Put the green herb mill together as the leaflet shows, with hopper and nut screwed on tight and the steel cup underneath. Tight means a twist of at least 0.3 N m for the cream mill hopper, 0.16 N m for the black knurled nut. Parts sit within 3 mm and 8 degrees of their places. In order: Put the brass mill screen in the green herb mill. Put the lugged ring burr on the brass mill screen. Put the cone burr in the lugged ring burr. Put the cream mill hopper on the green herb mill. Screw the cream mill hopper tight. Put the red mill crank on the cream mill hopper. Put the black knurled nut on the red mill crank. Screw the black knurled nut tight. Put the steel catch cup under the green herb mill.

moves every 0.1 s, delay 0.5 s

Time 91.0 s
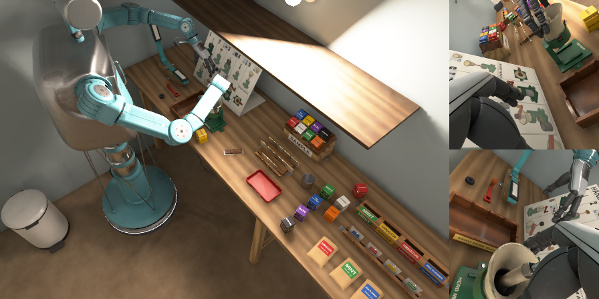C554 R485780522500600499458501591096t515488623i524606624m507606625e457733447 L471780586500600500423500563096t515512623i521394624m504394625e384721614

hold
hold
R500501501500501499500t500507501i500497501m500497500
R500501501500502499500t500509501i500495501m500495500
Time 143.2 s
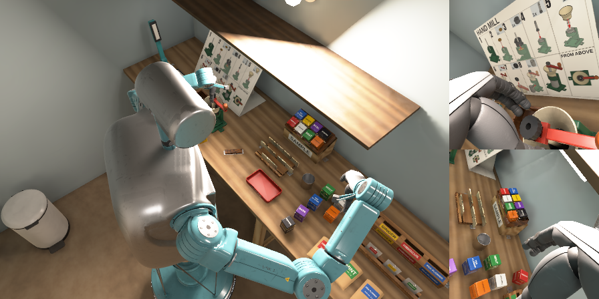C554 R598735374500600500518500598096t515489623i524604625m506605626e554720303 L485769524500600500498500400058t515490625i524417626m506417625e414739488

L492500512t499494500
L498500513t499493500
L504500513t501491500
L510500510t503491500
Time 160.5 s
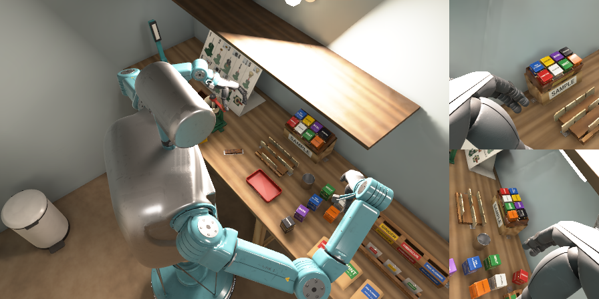C554 R598735374500600500518500598096t515489623i524604625m506605626e554720303 L516758491531585457416503446070t515496625i524411625m507411625e409725494

L551520462496494496500
L551520461496495496500
L550522460497495496500
L548524459497494495500
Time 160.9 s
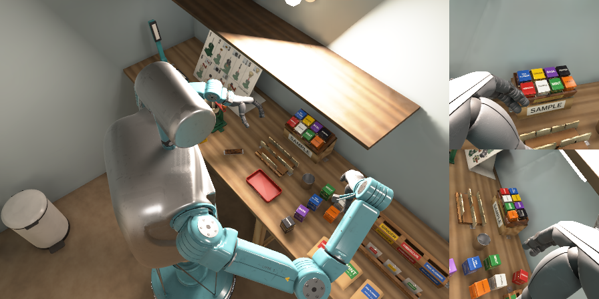C554 R598735375500600500518500598096t515489623i524604625m506605626e554719303 L537764474547573450427500431070t515496625i524411625m507411625e427746486

L545526459497494495500e536516450
L542528460497494496500e533507465
L538529463497495496500e531500478
L530529471498496497500e525498483
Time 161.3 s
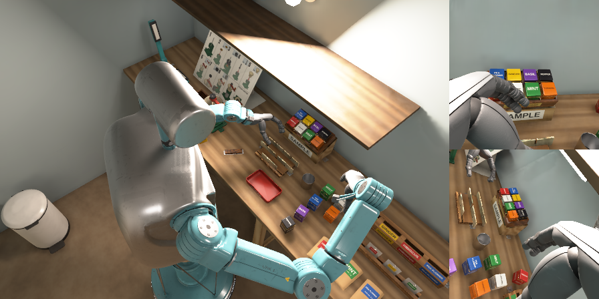C554 R598735375500600500518500598096t515489623i524604625m506605626e554719303 L558772458555567450433500426070t515496625i524411625m507411625e447762468

L521528480499497498500e518499481
L511521489
L504514495
L501507499
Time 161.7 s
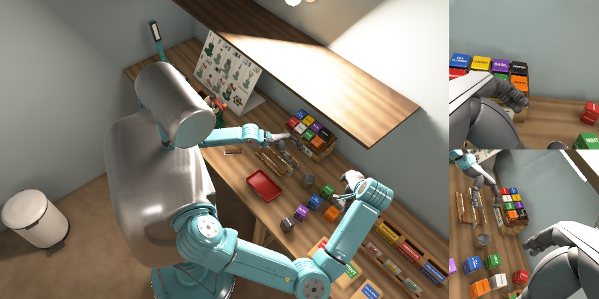C554 R598735374500600500518500598096t515489623i524604625m506605626e554720303 L577782442564560452440500420070t515496625i524411625m507411625e462765452

hold
hold
L500500500
hold
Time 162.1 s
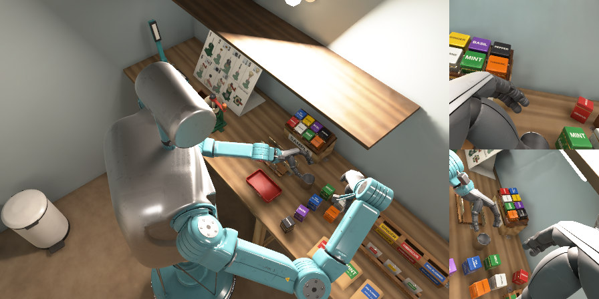C554 R598735374500600500518500598096t515489623i524604625m506605626e554720303 L585792434567558453442500418070t515496625i524411625m507411625e467765447

L501504500
L503510499
L506518497499500499500
L509525496
L508526496
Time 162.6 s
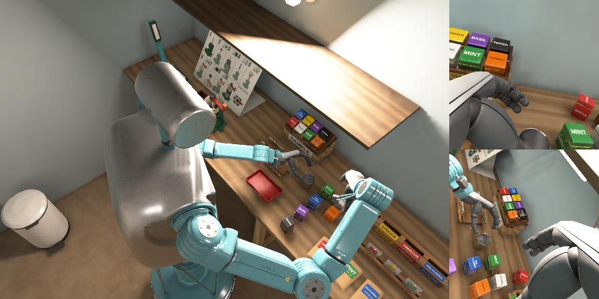C554 R598735374500600500518500598096t515489623i524604625m506605626e554720303 L585793434567558453442500418070t515496625i524411625m507411625e467765446

L506523496
L504516497
L502509498e506498499
L501504499
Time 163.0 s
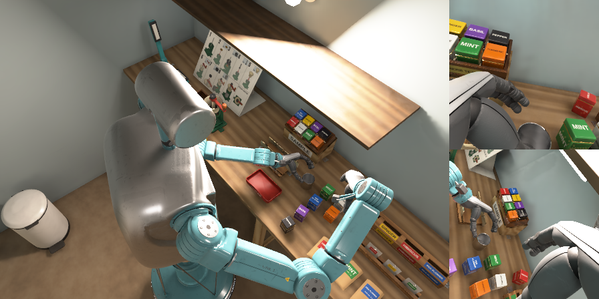C554 R598735374500600500518500598096t515489623i524604625m506605626e554720303 L588800433567557452442500418070t515496625i524411625m507411625e470765443

hold
hold
hold
Lt500495500i500505500m500505500
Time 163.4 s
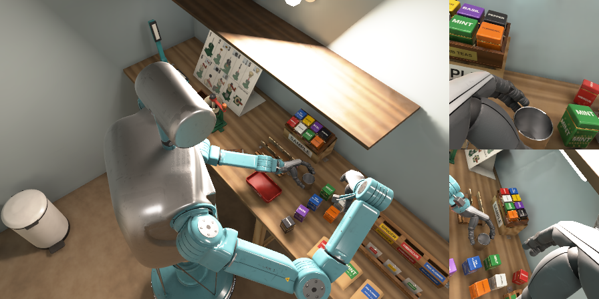C554 R598735374500600500518500598096t515489623i524604625m506605626e554720303 L590807432567557452442500418070t515496625i524411625m507411625e473763439

hold
Li500505500m500505500
Lt500496500i500505500m500505500
Lt500496500i500505500m500505500
Lt500496500i500505500m500505500
Lt500496500i500505500m500505500
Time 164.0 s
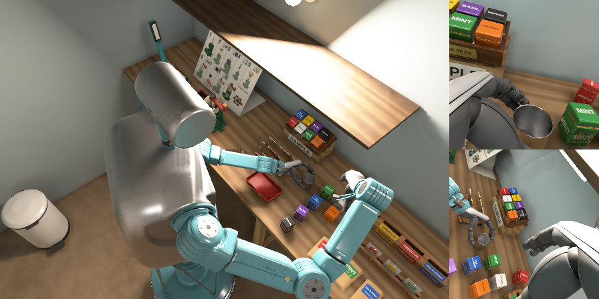C554 R598735374500600500518500598096t515489623i524604625m506605626e554720303 L590808432567557453442500418065t515494625i524413625m507413625e473763439

Lt500496500i500505500m500505500
Lt500501500i500501500m499500500
Lt500495500i500501500m500501500
Lt500489499i500503499m500503499
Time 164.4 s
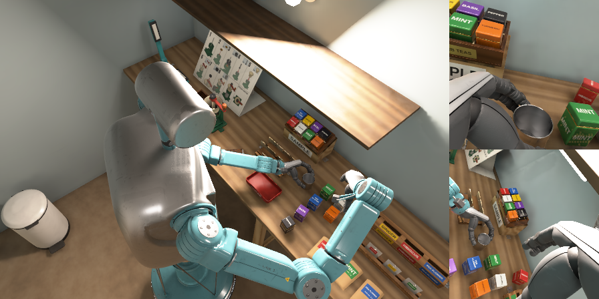C554 R598735374500600500518500598096t515489623i524604625m506605626e554720303 L590808432567557453442500418054t515489625i524420625m507419625e473763439

Lt501485498i499506499m500506498
L500498500t501487498
L500495500t501487498i499508499m500508498
L499488502m500508499
L496479504
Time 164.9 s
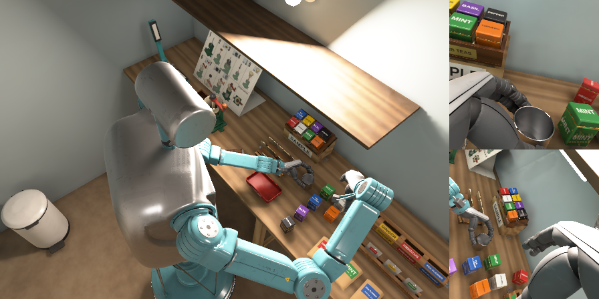C554 R598735374500600500518500598096t515489623i524604625m506605626e554720303 L590808432567557453442500418050t515487625i524422625m506422625e473763439

L488471510
L476468517
L465468525
L457470530e458500540
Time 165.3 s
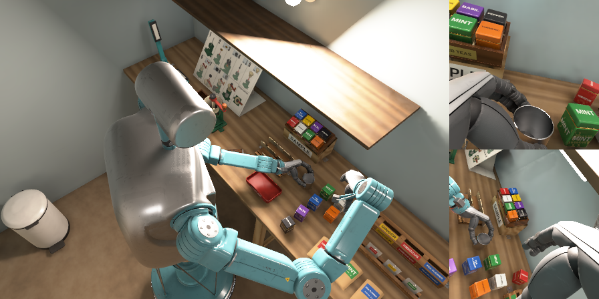C554 R598735374500600500518500598096t515489623i524604625m506605626e554720303 L590806432567557453442500418048t515486624i523423625m506423625e473764441

L453472533e455494542
L452473535e453489542
L451474535500499500500
L449477534500496500500
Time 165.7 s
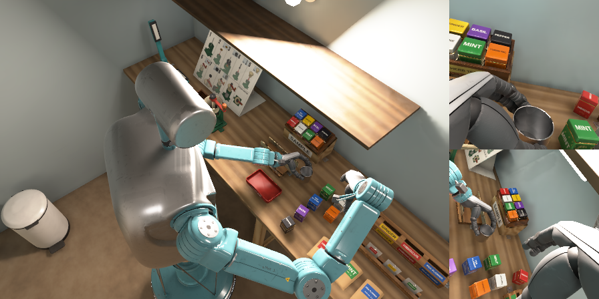C554 R598735374500600500518500598096t515489623i524604625m506605626e554720303 L583794437567557453443500418048t515486624i523423625m506423625e462765451

L447483532500490500500
L445491530500483499500
L442498528500477499500e444499466
L440503527500473500500e448499451
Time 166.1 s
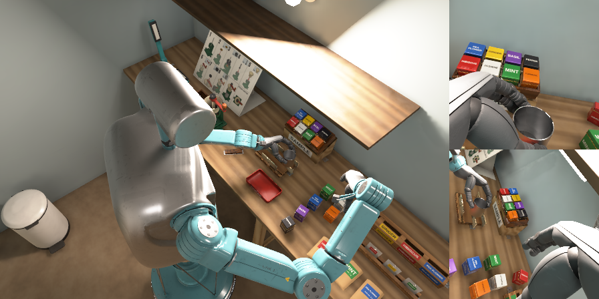C554 R598735375500600500518500598096t515489623i524604625m506605626e554720303 L563782451567557453443500418048t515486624i523423625m506423625e442762468

L440505528501471500500e454498441
L440506528501470500500e461494436
L440506527501470500500e468490440
L439506526501470500500e473485455
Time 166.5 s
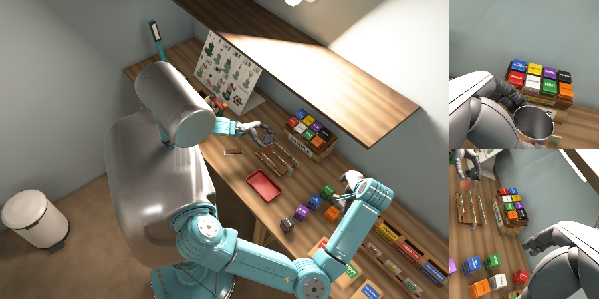C554 R598735375500600500518500598096t515489623i524604625m506605626e554720303 L540776464575557465458500409048t515486624i523423625m506423625e419759464

L439506526501471500500e475482475
L441505527501471500500e479483488
L441506527501470500500e483485494
L441506527501470500500e487488495
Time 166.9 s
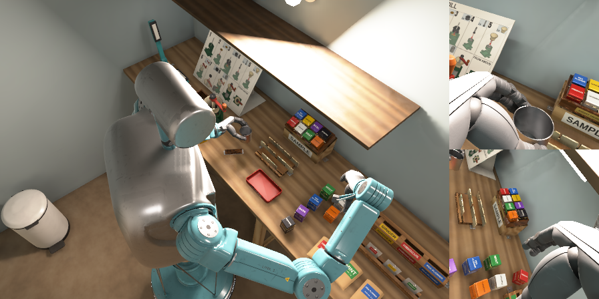C554 R598735374500600500518500598096t515489623i524604625m506605626e554719303 L515778477582557498497500400048t515486624i523423625m506423625e401756440

L441505527501471500500e491490494
L442505527500471500500e496495488
L449506528500473500500e503502487
L460506529501476500500e510510493
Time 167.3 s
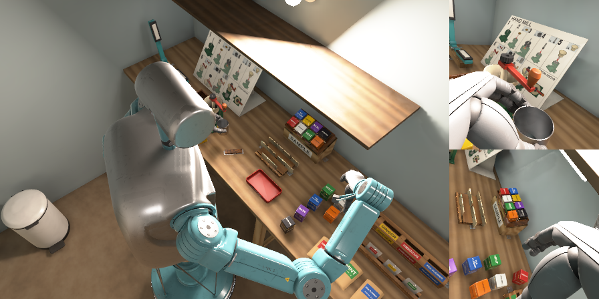C554 R598735375500600500518500598096t515489623i524604625m506605626e554720303 L490779489576557531538501407048t515486624i523423625m506423625e392748433

L477510530500482500500e515515504
L494516531500490501500e519518513
L504521528500495501500e519517517
L506523523499498500500
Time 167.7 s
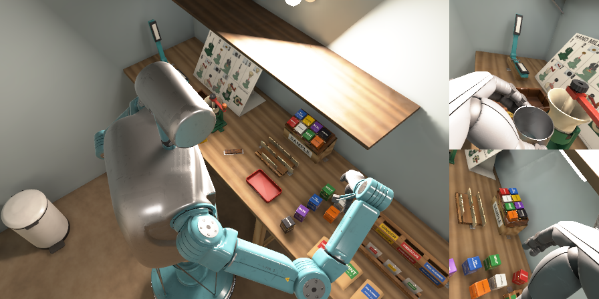C554 R598735375500600500518500598096t515489623i524604625m506605626e554719303 L465781501558556559572500430048t515486624i523423625m506423625e389746430

L507523516
L508523508
L510523501
L512522497e513509502
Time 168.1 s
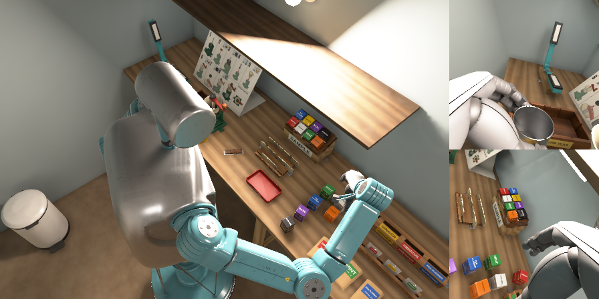C554 R598735375500600500518500598096t515489623i524604625m506605626e554720303 L457786514544556570585501447048t515486624i523423625m506423625e396752434

L511519496
L507513497
L503507498
L501502499
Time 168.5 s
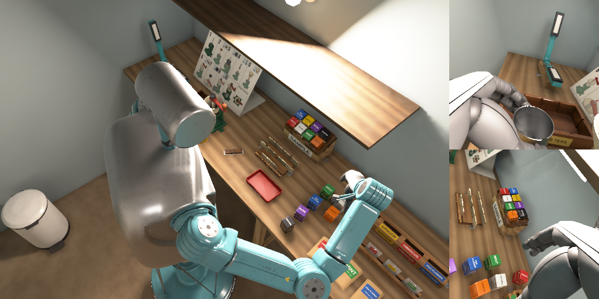C554 R598735375500600500518500598096t515489623i524604625m506605626e554720303 L460796520543557570585500448048t515486624i523423625m506423625e402757437

hold
hold
L504501498499500501500
L508502497
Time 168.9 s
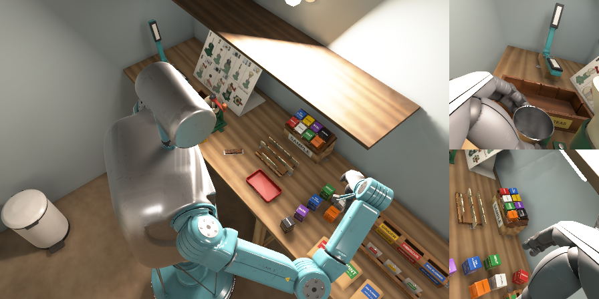C554 R598735375500600500518500598096t515489623i524604625m506605626e554720303 L464803518543556570585500448048t515486624i523423625m506423625e406759437

L511502495499500500500
L514502494499500500500
L515501495
L516500496
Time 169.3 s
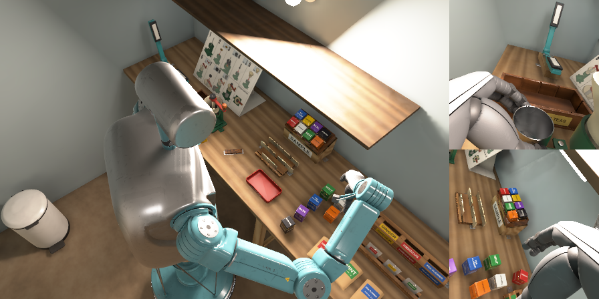C554 R598735375500600500518500598096t515489623i524604625m506605626e554720303 L465804518543557570585500448048t515486624i523423625m506423625e406759437

L515500498
L515500501
L515500505e512504508
L514500508i500506499m499507498
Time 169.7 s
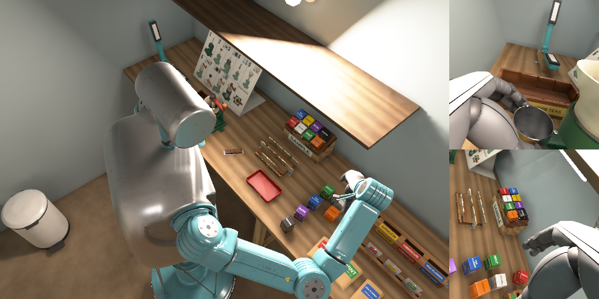C554 R598735374500600500518500598096t515489623i524604625m506605626e554720303 L471805516543558569585500448048t515486624i523423625m506423625e411762436

L513500510
L512500509
L511500509
L510500508
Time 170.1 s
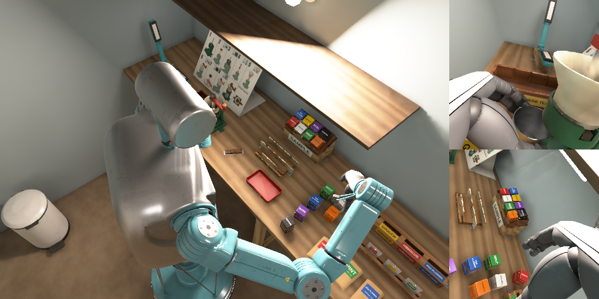C554 R598735374500600500518500598096t515489623i524604625m506605626e554720303 L477805516542558569585500448048t515486624i523423625m506423625e416764437

L507501505
L503501502
L501501501
hold
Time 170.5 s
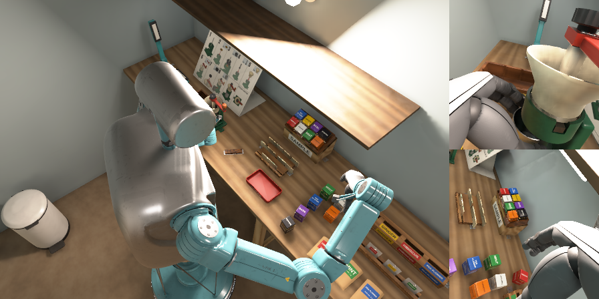C554 R598735374500600500518500598096t515489623i524604625m506605626e554719303 L482805520543558569585500448048t515486624i524423625m506423625e421766441

hold
hold
L499500500500501500500t500493500i500503500m500503500
L499500500500502500500t500499500i500501500m500501500
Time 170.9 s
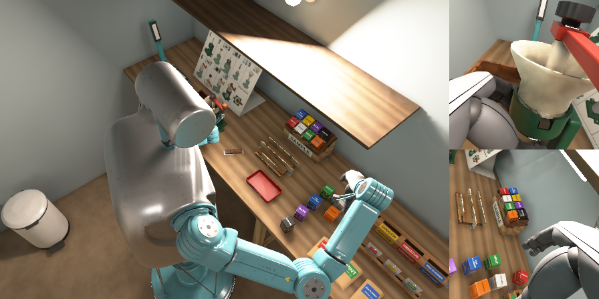C554 R598735374500600500518500598096t515489623i524604625m506605626e554719303 L484805522543558569585500448048t515486624i524424625m506423625e423766442

Lt500501500i500499500m500499500
Lt500501500i500498500m500498500
Lt500502500i500497500m500498500
Lt500502500i500497500m500497500
L498500497500499500500t500507500i500492500m500492500
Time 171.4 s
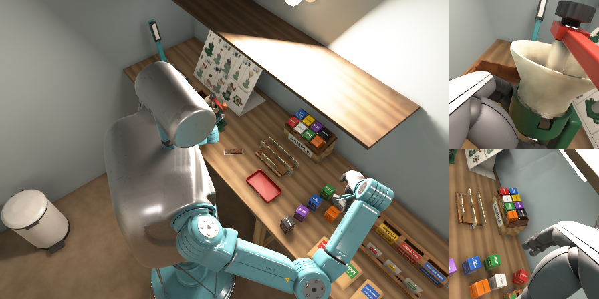C554 R598735374500600500518500598096t515489623i524604625m506605626e554719303 L484805522543558569584500446049t515487624i524423625m506423625e422766442

L496500493500498500500t500505500
L492499486t500503500
L489498480i500498500m501498500e486496489
L485495475
L483490473
L481483470
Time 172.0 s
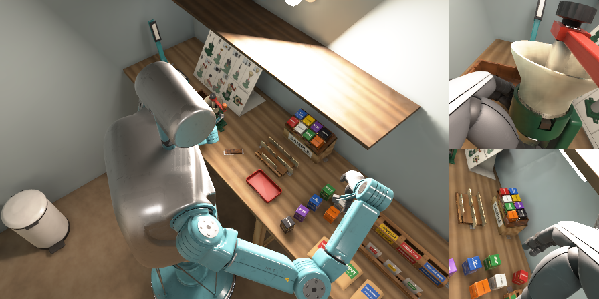C554 R598735375500600500518500598096t515489623i524604625m506605626e554719303 L484805521543558569585500447061t515493625i524416625m506416625e422766441

L480476468e474487480
L481471469e471484493
L483471472e472484504
L488478480e479487509
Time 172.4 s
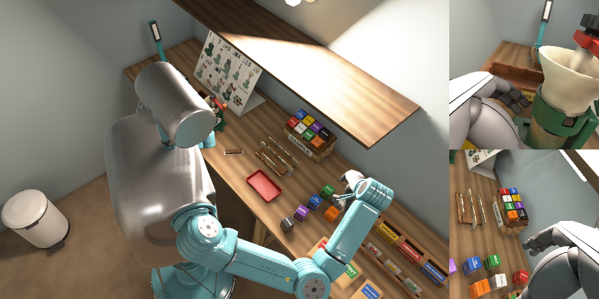C554 R598735375500600500518500598096t515489623i524604625m506605626e554719303 L478803512543558569585500448066t515494624i524413625m507413625e415763434

L492486488e488492506
L497493495
hold
hold
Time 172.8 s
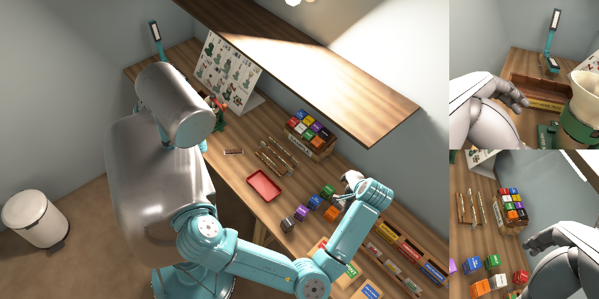C554 R598735374500600500518500598096t515489623i524604625m506605626e554720303 L470793499543558569585500448066t515494624i524413625m507413625e403757430

hold
hold
hold
hold
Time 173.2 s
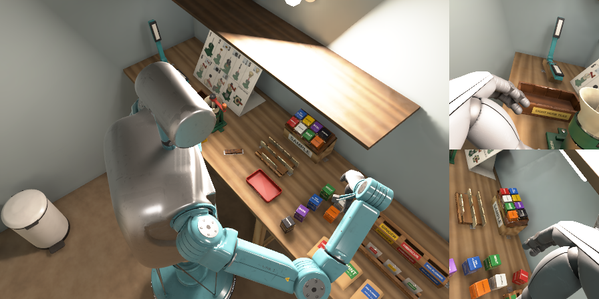C554 R598735374500600500518500598096t515489623i524604625m506605626e554720303 L467787494543558569585500448066t515494624i524413625m507413625e399755431

hold
hold
hold
hold
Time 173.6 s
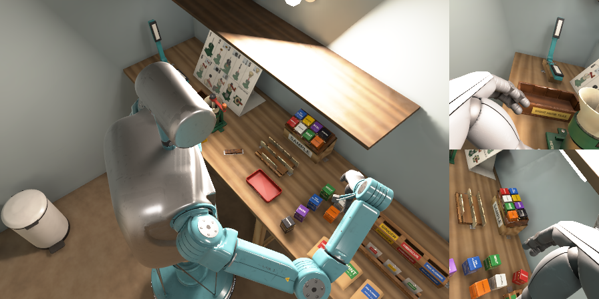C554 R598735374500600500518500598096t515489623i524604625m506605626e554720303 L467788494543558569585500448066t515494624i524413625m507413625e399755431

hold
hold
hold
hold
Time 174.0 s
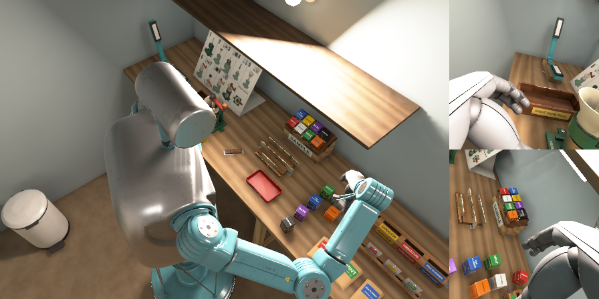C554 R598735374500600500518500598096t515489623i524604625m506605626e554720303 L467788494543558569585500448066t515494624i524413625m507413625e399755431

done
